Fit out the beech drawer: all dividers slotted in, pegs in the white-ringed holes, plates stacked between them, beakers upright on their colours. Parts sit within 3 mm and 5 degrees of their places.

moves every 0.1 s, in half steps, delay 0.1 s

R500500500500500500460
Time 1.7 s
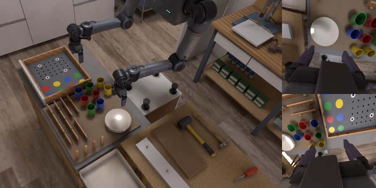C551 R426787545500600500441500580094e502741595 L499804475500600500441500581094e584744506

R500500500500500500460 L499494496499500502500
R500500500500500500460 L500486487497500503500
L499470470494500506500
L499450453492500512500
R500500500500500500460 L499436441490500516500
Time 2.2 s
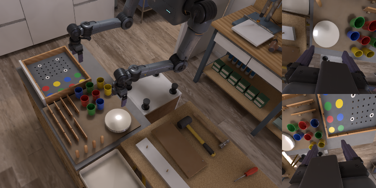C551 R426787545500600500441500580072e502741595 L499799470496600497441500581094e585744505

R500500500500500500465 L499430434488500517500
L498426432486500516500
L496424429486500516500
L498424430488500517500
L498424430488500517500
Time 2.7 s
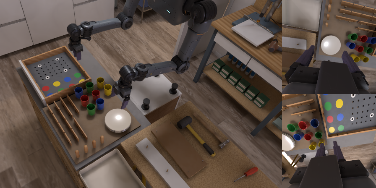C551 R426787545500600500441500580030e502741595 L498779451480597485441500581094e587744503

L498424430486500516500
L496424429485500518500
L499428434488500517500
L499432441489500515500
L499446453490498511500
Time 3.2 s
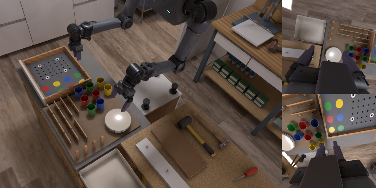C551 R426787545500600500441500580030e502741595 L498759433464590475441499581094e582743502

L500466468493498508500
L499484483496500505500
L499494496
hold
L500500500
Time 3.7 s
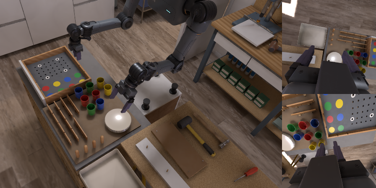C551 R426787545500600500441500580030e502741595 L497752427459587471441500581094e578742501

hold
B500500502
B500500508
B500500517
B500500525
B500500533
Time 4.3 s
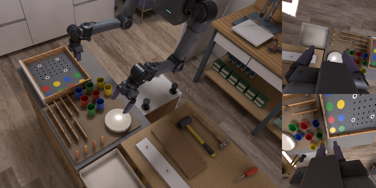C551 R427787542500600500439500579030e501741593 L501752425460587470439500579094e579742501

B500500540
B500500547
B500500554
B500500560
B500500565
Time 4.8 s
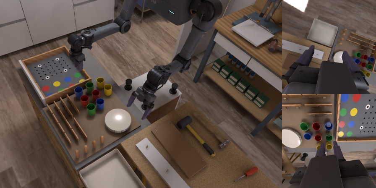C551 R433787519500600500427500568030e497741582 L525752416466587464427500568094e590742504

B500500570
B500500574
B500500577
B500500580
B500500581
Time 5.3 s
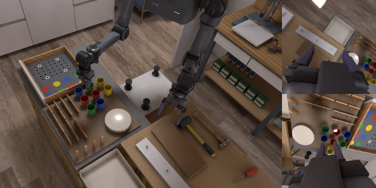C551 R451787484500600500411500545030e496741562 L567752409477587456411500546094e606742512

B500500581
B500500581
B500500580
B500500579
B500500576
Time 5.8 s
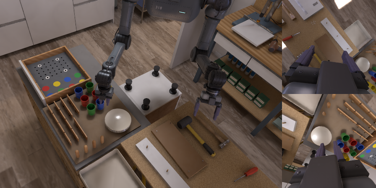C551 R482787451500600500401500516030e501741540 L616752416491587451401500516094e621742526

B500500572
B500500568
B500500563
B500500557
B500500551
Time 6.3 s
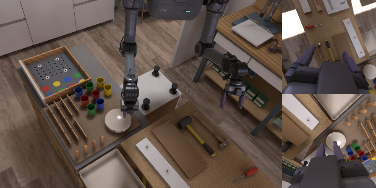C551 R517787432500600500401500489030e511741522 L655752435505587450401500489094e630742541

B500500544
B500500537
B500500529
B500500522
B500500514
